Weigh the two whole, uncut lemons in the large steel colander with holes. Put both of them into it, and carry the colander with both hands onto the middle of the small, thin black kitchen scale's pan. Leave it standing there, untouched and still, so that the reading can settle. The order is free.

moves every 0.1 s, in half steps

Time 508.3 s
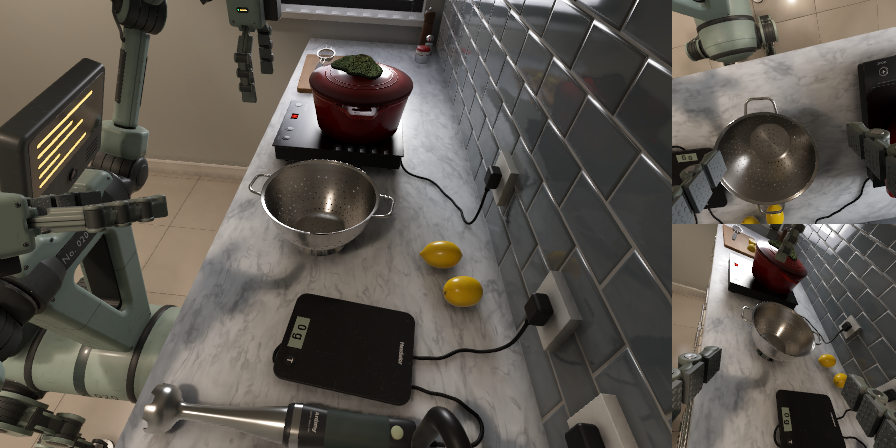C543 R444570333552542575585469458116e408619246 L468571418500600499510501600116e405551459

hold
L502500499500496500500
L503502498498490501500
L504504495496482501500e510508510
L505506494493474501496e515512516
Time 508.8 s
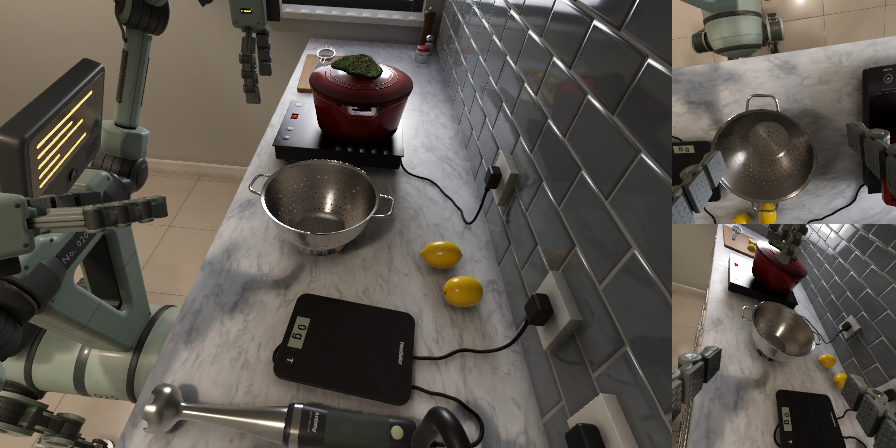C543 R444570333552542575585469458116e408619246 L468572418500600497499503600115e406551460

L508508491493466501500e519514518
L510508487491458502497e520516520
L510510487490454503500e522516521
L511510489488452501500e518518524
L510510487488450501500e518520524
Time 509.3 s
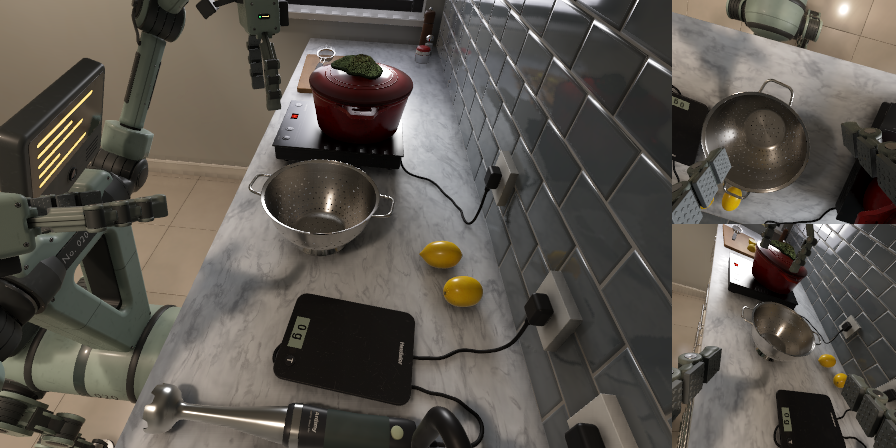C543 R444570333552542575585469458116e408619245 L471574414502599488458511590109e411555465

L510508487488450501496e517520522
L510510487488450501500e510516520
L511510489488450501500e508514519
L510510487488450501500e505510516
L512510486488450501496e506512518
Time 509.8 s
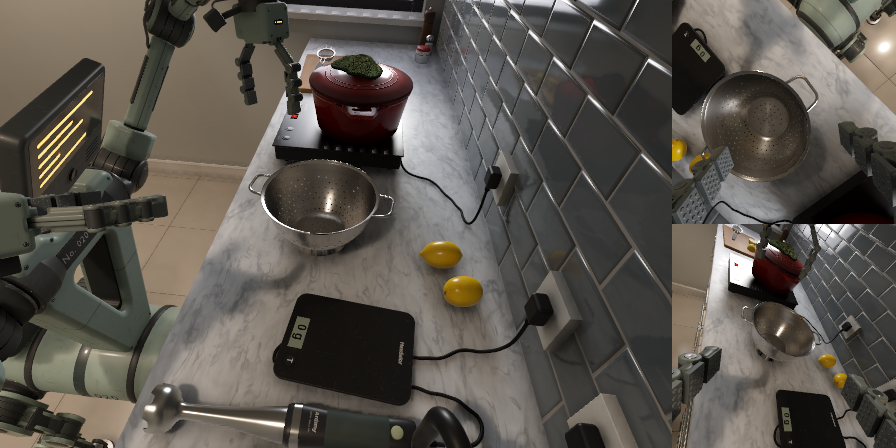C543 R444570333552542575585469459116e408619246 L474577411508598480421518558104e414560471

L513508487488452501500e504510515
L513510487490454503500e500506510
L520514487490454503500e502506506
L531520484490454500496e515512506
L546528482490456500500e523514500
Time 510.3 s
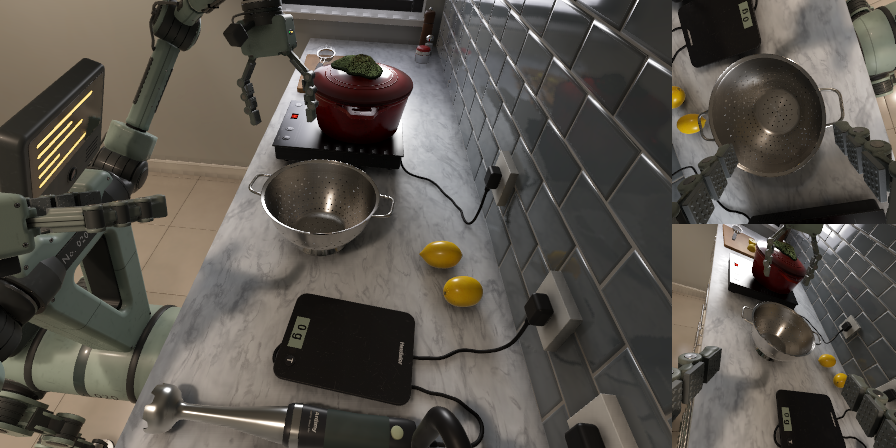C543 R444570333552542575585469458116e408619246 L481581407516596476404521516097e415562473

L560534479488458501500e524506489
L572540475490456503500e535510483
L580544473491454502496e545514480
L586548471490454500500e542512472
L586548471489454499500e534506466
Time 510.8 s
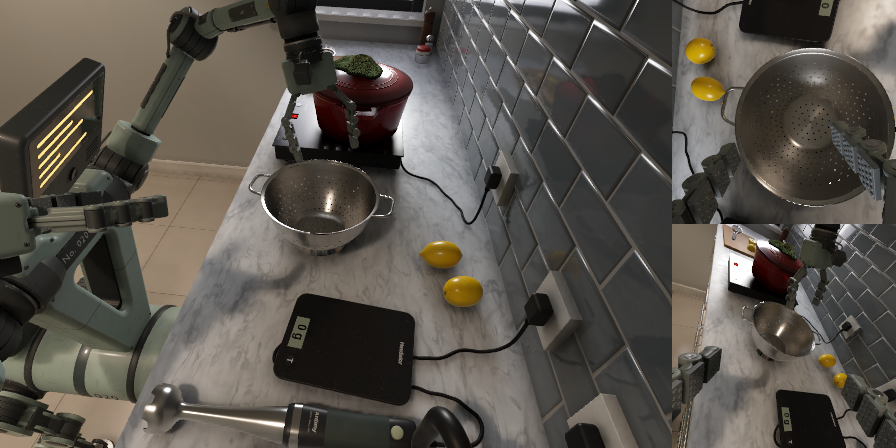C543 R444570333552542575585469458116e408619245 L502593399525594475406517472093e425565468

L585546472490454500500e533504461
L586546474490452500496e537504456
L588548472490452500500e538508451
L586548471487452500500e538512445
L586546471489452499500e545524447
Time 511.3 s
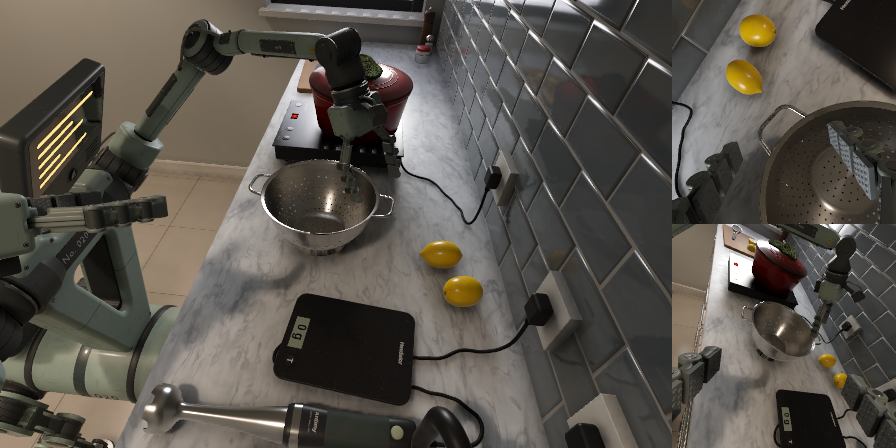C543 R444570333552542575585469458116e408619246 L526606392533592479428511432089e436567454

L586546474490452500496e552534447
L586546474490454500500
L586546474490454500500
L579542474492458499500
L568538477493466498500
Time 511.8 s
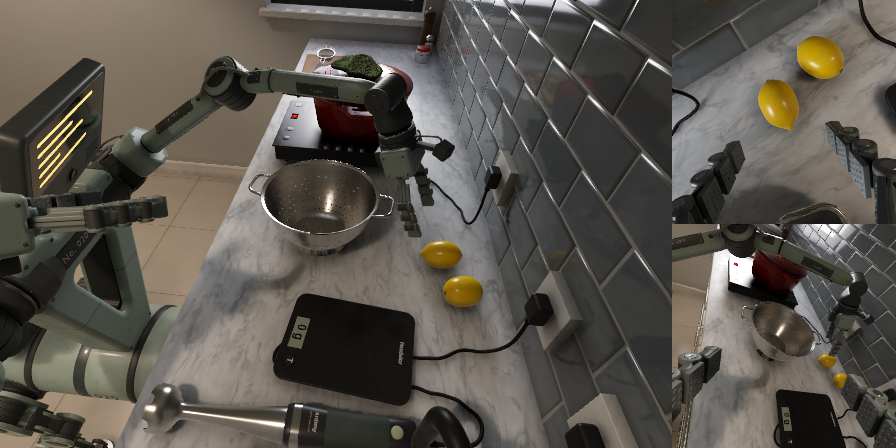C543 R444570333552542575585469458116e408619246 L548619384539591487462502407085e450578435

L552528482494474499500
L537518486496482498497e524542459
L522510493498490497500e515528481
L509504498499496498500e505510494
Le502500499
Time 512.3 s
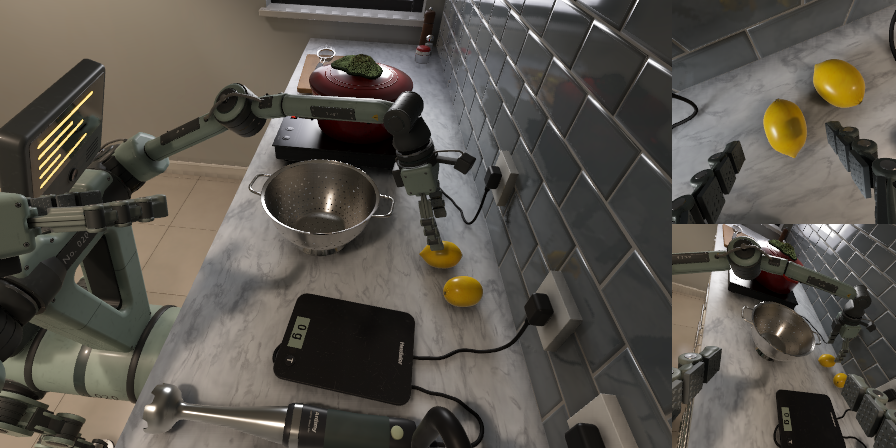C543 R444570333552542575585469458116e408619246 L555623382541591489474500403083e456587425

hold
hold
hold
L500502487501496494504
L499504470499494488500
L502506450497490480500
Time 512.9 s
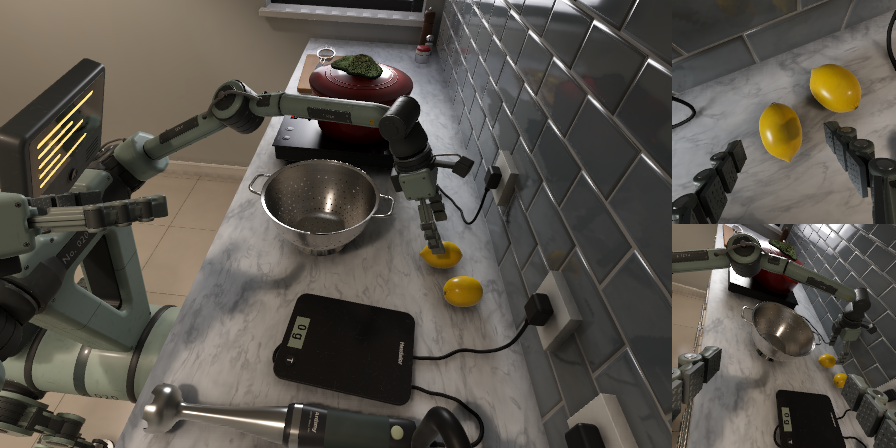C543 R444570333552542575585469458116e408619246 L555623379545589489476501403082e455585426

L502508438495486474500
L499510427495486471500e488480494
L502510428495488471500e492488483
L509518440494490476500e499502476
L514526456495492481496e507514477
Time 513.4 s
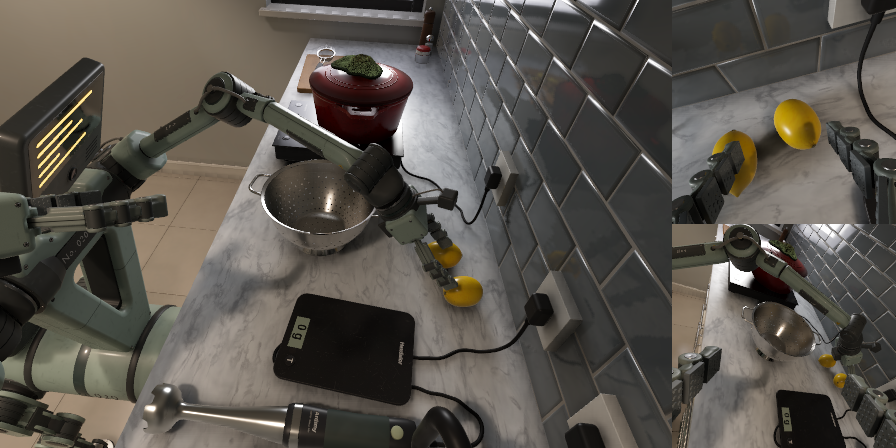C543 R444570333552542575585469459116e408619245 L556626361567574493488501401086e452581422

L523536474497494490500e514528479
L530544487499498496494
L535548496
L532546498
L524534499
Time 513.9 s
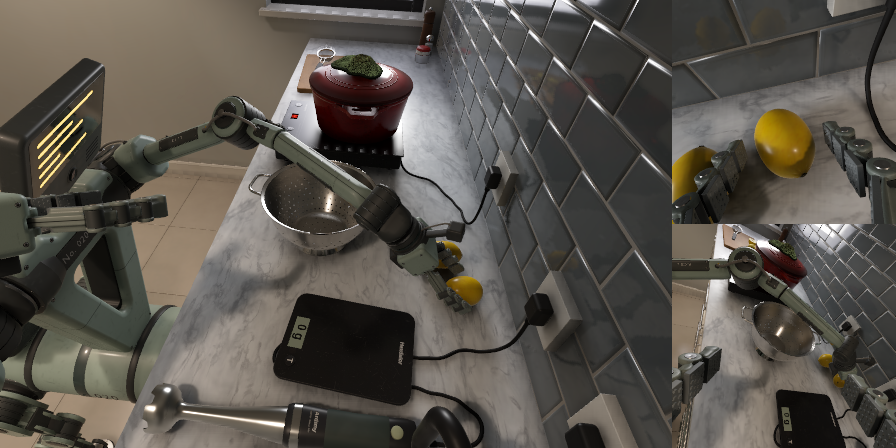C543 R444570333552542575585469458116e408619246 L563637357570571494491500400080e457591416

L517522499
L507510499
hold
hold
L500500500500500500469
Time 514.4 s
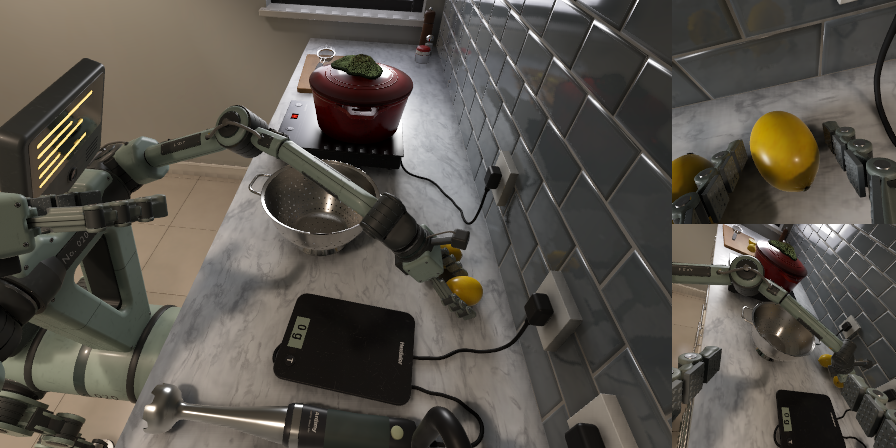C543 R444570333552542575585469459116e408619246 L566641357571571494491500400080e458594415

hold
L502502499
hold
hold
hold
hold
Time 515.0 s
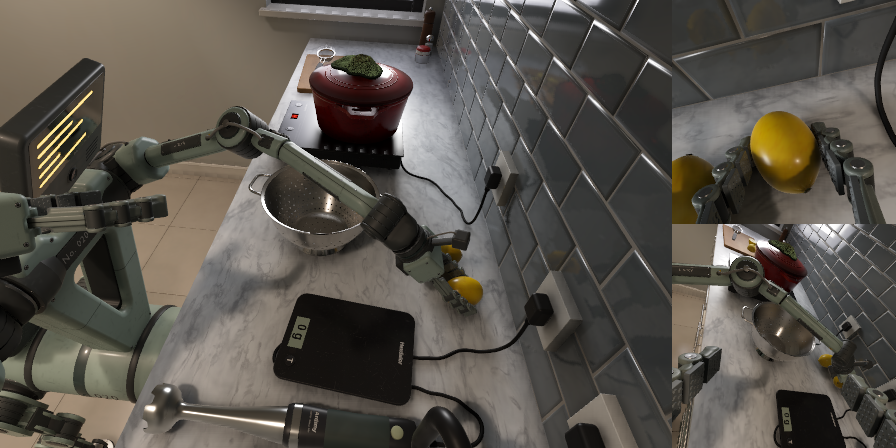C543 R444570333552542575585469459116e408619246 L567641357571571494491500400058e458594415

hold
hold
hold
L498490501
L496478501
